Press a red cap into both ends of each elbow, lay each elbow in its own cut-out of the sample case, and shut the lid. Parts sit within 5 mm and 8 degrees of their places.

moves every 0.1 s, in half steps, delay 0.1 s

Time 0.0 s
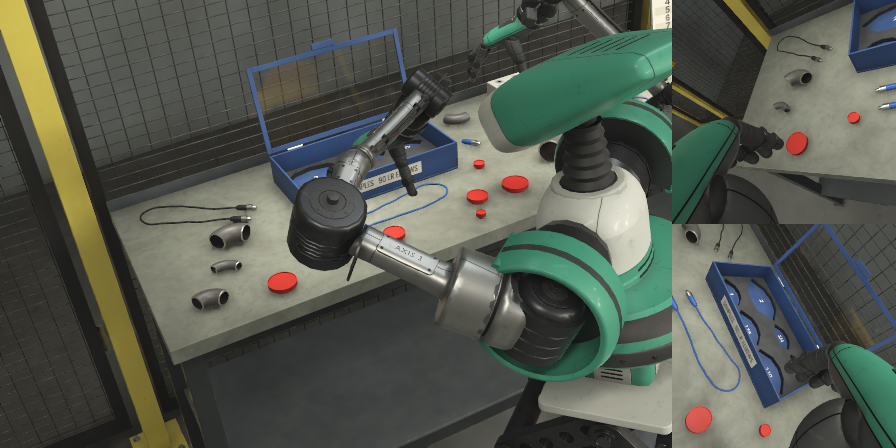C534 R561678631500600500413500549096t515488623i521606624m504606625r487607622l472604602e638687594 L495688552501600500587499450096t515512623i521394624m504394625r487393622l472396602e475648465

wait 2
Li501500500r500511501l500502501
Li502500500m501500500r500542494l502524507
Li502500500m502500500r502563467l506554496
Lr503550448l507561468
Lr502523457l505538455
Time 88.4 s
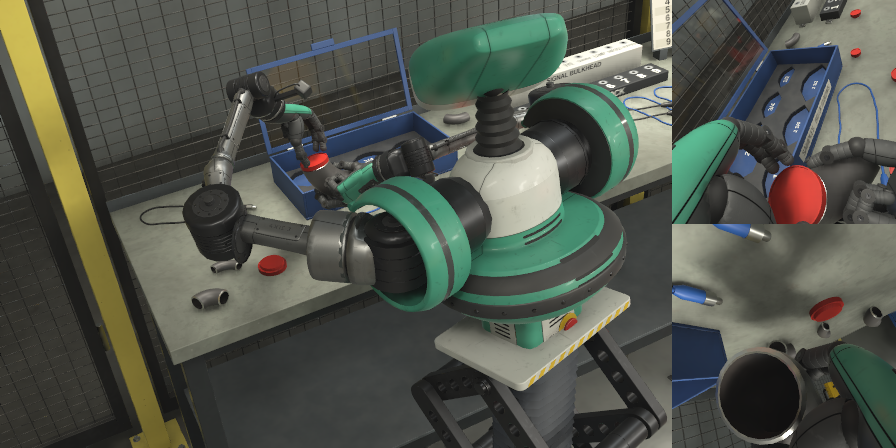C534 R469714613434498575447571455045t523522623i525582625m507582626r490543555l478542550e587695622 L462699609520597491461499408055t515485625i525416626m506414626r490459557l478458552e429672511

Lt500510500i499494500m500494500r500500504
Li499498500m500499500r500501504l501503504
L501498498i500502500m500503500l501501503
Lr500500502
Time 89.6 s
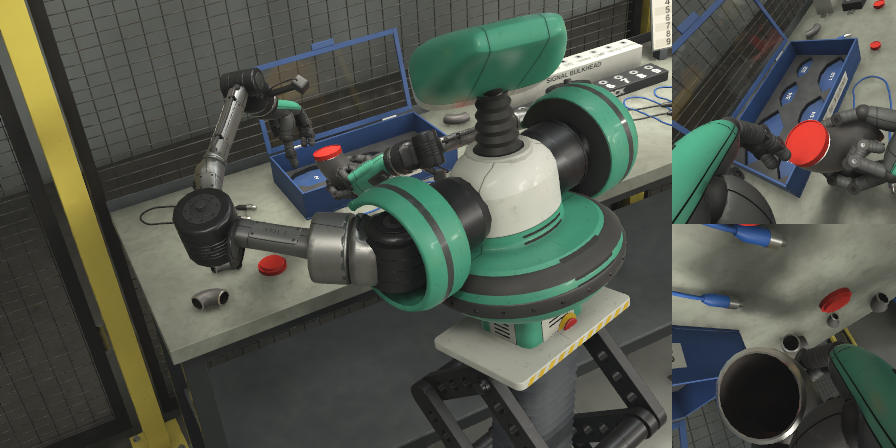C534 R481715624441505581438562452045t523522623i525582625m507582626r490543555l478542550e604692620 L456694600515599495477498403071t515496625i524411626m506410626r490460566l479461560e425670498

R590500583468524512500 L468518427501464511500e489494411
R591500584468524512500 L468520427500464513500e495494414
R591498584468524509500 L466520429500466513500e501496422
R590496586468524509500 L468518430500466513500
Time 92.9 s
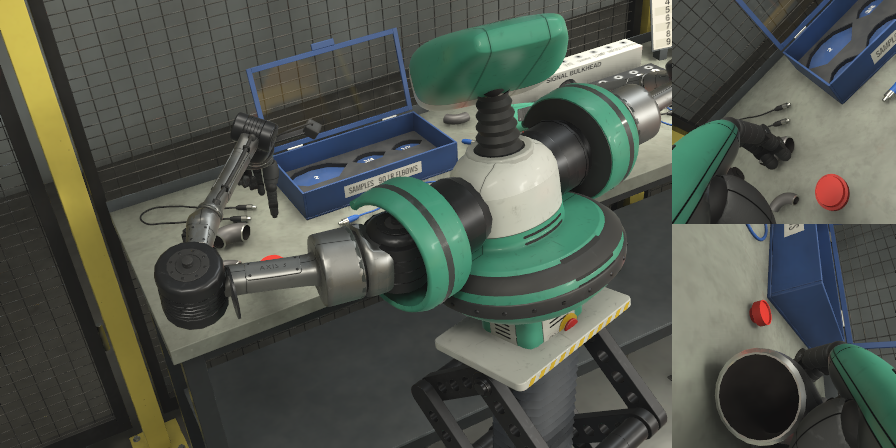C534 R577743682490583555401486504046t522521623i525582625m506582626r490543555l478542550e645671592 L442701573500600500524500403071t515496625i524411626m506410626r490460566l479461560e425670468

Rt500499500i500501500m500501500 L473500476500494500500t500489500i500510500m500512500
R500504497t500499500i500501500m500501500 L474500481500494500500t500489500i500510500m500512500
Rt500499500i500502500m500502500 L484498488t500490500i500509500m500505500
Rt500499500i500502500m500502500 L494498495500498500500t500498500m500504500
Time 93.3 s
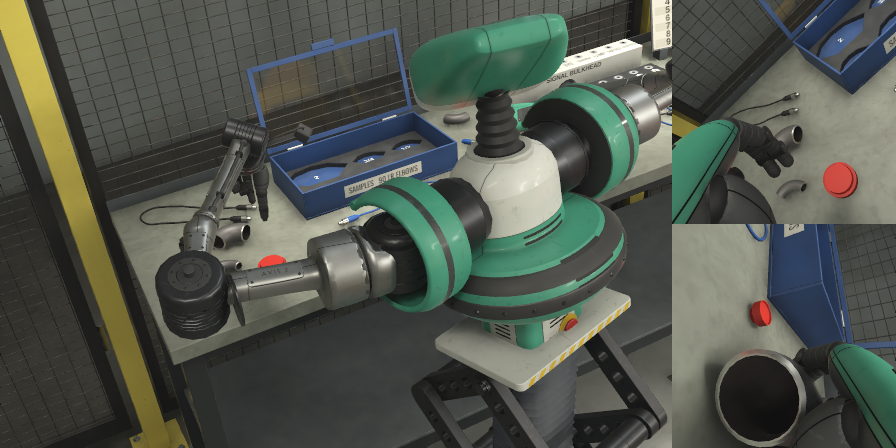C534 R577743682490583555401486504050t522518624i525584625m506583626r490543555l478542550e645671592 L437702569500600500528500404051t515487625i524420626m506422626r490460566l479461560e426671464

R501502498t499494500i500505500m500505500r500499502l500499501 Lt499497500
R500498500t496484500i499510500m500510499r500497504l501497503 Lt500498499i500503499m500504499
R501492496t494480500i499510500m500510500r500499506l500499504 Lt500488498i499507499m500507498r500500498l500499498
R501486490t492482499i499505500m500505500r500499505l501499503 Lt500499500i500500499m500499500r500500501l501500500
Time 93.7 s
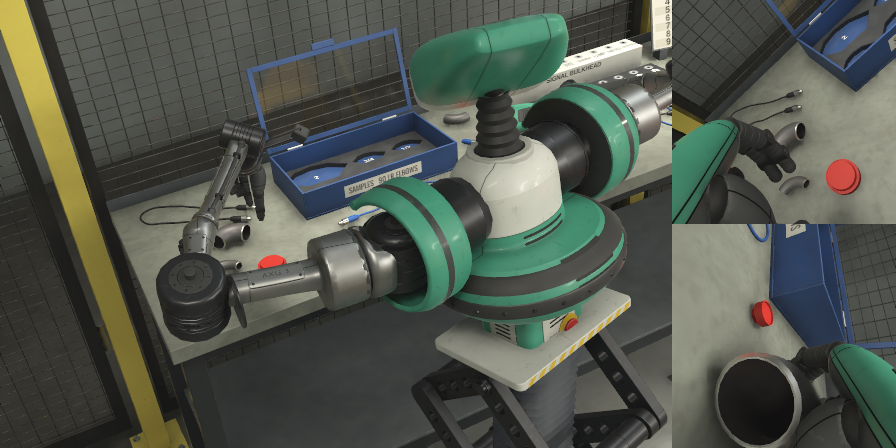C534 R577744681491583555401486504069t520507624i525592625m506591625r490541558l478540552e645671592 L437701568500600500529500404039t515481624i524427625m506427625r490460566l479461560e427671463

R503478484t496496500i499499500m500499500r500500506l501500505 Li500498500r500500501
R504468480t499503501r500499505 Lm500496501r500500501l500500501
R504462477r500500502l500500504
R504456477r500500501
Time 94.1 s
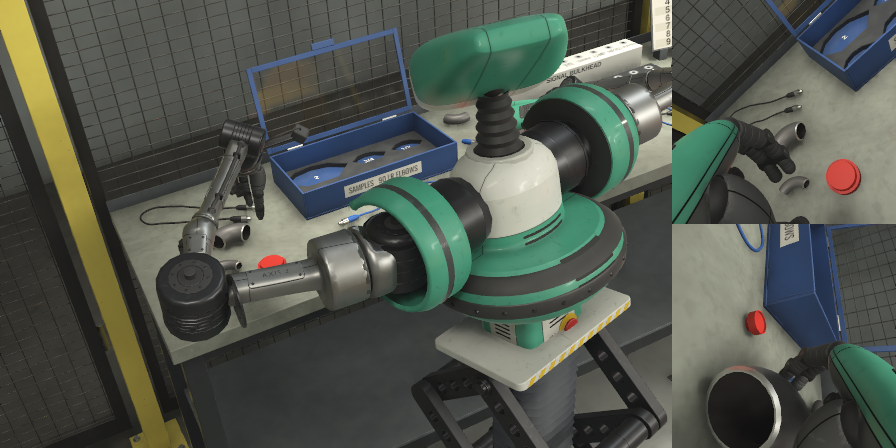C534 R578739678491583555401486504080t515498624i524593625m506593625r490540565l479539557e647669589 L437701568500600500529500404039t515480624i524426625m506425625r490460566l479461560e427671463

R501444480
R494430482497502500500
R477422478490506502500
R457422471485512503500
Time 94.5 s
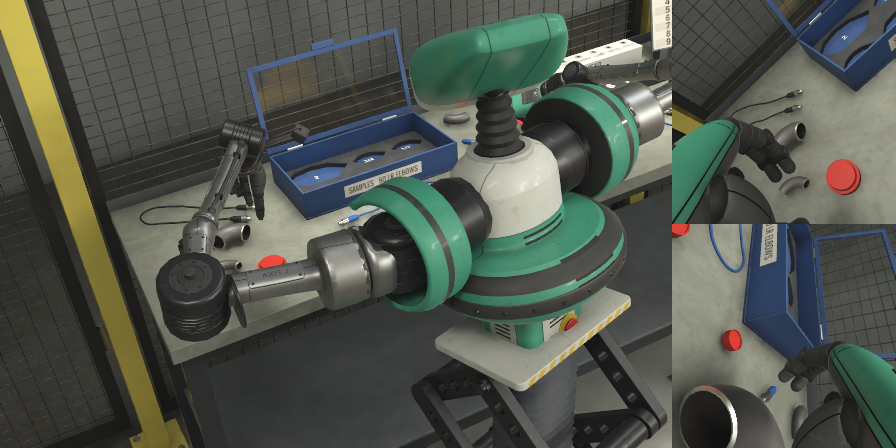C534 R577725673491584554401487505077t515501625i523593625m506592625r490540565l478539559e649661582 L437701568500600500529500404040t515480625i524426625m506425625r490460566l479461560e427671463

R432434457477520502500
R412450445472526502500e469428518
R403460440468528504500e459428526
R400464438466528505500e455438530
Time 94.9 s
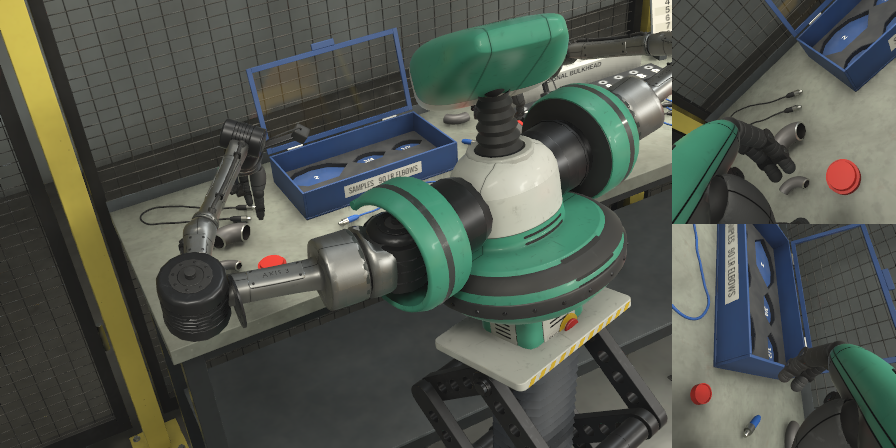C534 R565714665497591542403488520077t515501625i523593625m506592625r490540566l478539559e645651584 L437701568500600500529500404040t515480625i524426625m506425625r490460566l479461560e427670463

R400466438466528505500e451452535
R402464439466530505500e449460538
R403466440466530505500e443460538
R408466444469528505500e438456531
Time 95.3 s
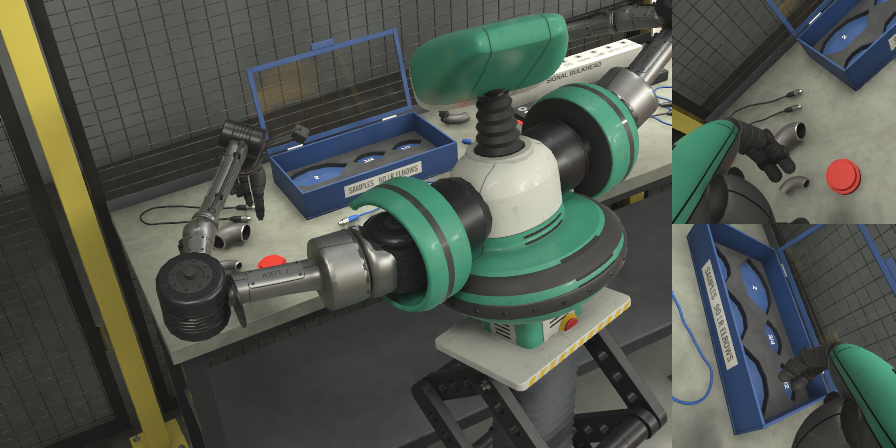C534 R541706649501599516411494545077t515501625i523593625m506592625r490540566l478539559e631637593 L437701568500600500529500404040t515480625i524426625m506425625r490460566l479461560e427670463

R427474456475522505500e445462521 L500500500
R452482469483514504500
R478490486492506503500
R493496496
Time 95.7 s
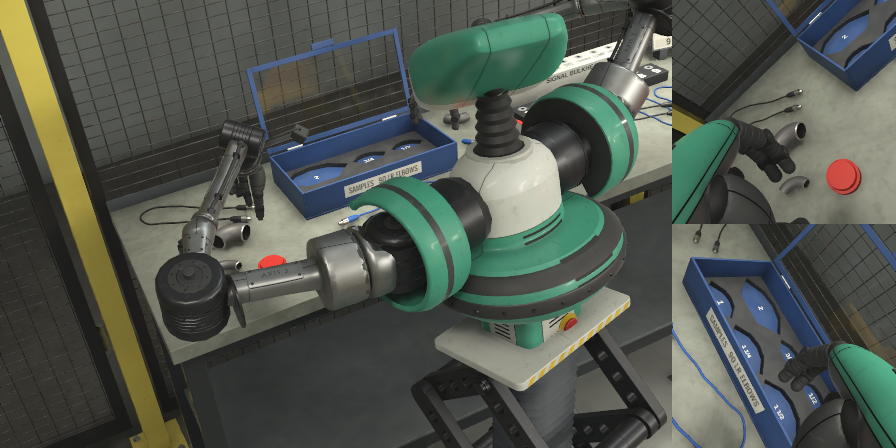C534 R527702640501600501418500557077t515501625i523593625m506592625r490540566l478539559e622630596 L436701568500600500529500404040t515480625i524426625m506425625r490460566l479461560e426670463

R500498500
hold
hold
hold
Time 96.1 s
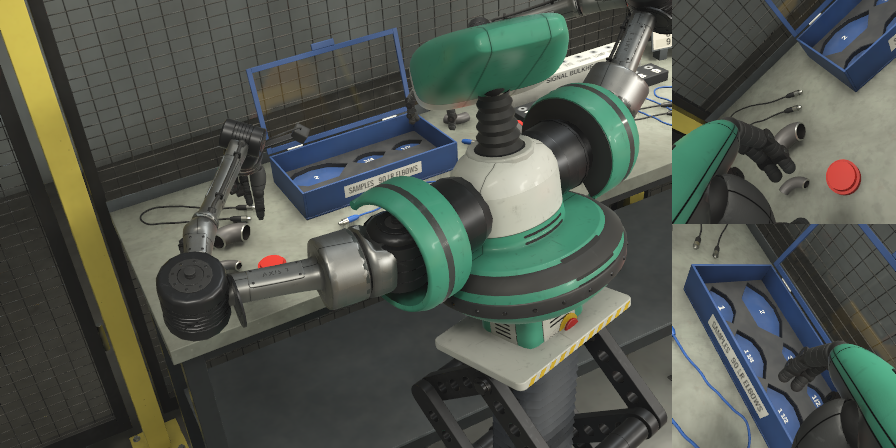C534 R527701640500600500418500557077t515501625i523593625m506592625r490540566l478539559e623630596 L437701568500600500529500404040t515480625i524426625m506425625r490460566l479461560e427670463

B496499498
B484497492
B469494485
B457491479
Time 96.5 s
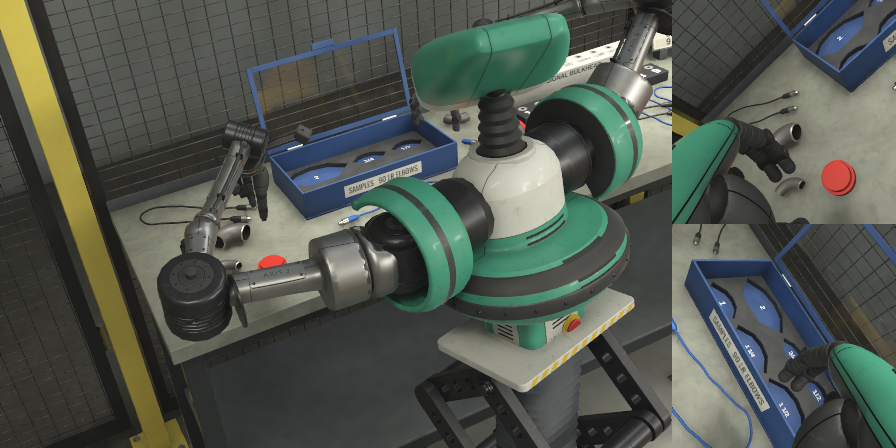C534 R533702637501600500419501559077t515501625i523593625m506592625r490540566l478539559e630631590 L442702568501600499526499404040t515480625i524426625m506425625r490460566l479461560e431670461

B450490476
B449491476
B455492479
B468494484
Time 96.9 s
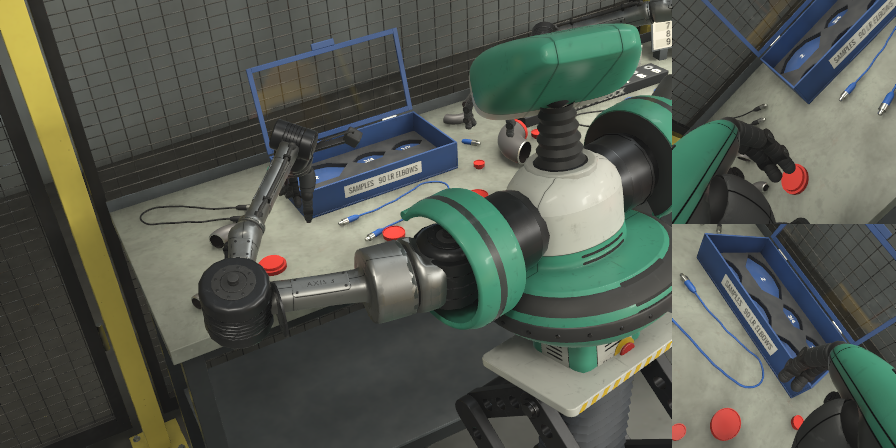C534 R560701622499600501424499565077t515501625i523593625m506592625r490540566l478539559e651631570 L464701559500600500520500402040t515480625i524426625m506425625r490460566l479461560e444670455

B484497492
B495500494
B497503489
B495506479
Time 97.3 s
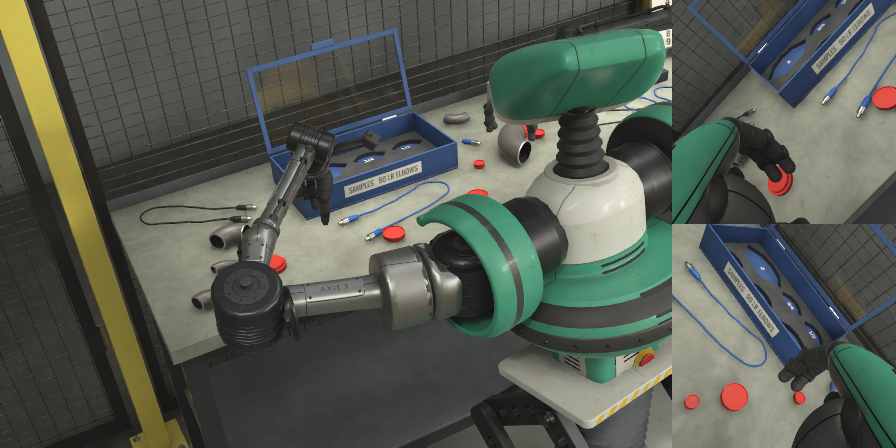C534 R566702620500600500426500567077t515501625i523593625m506592625r490540566l478539559e656631564 L468702560500600500517500401040t515480625i524426625m506425625r490460566l479461560e445670455

B492509470
B490512461
B488515452
B487518444
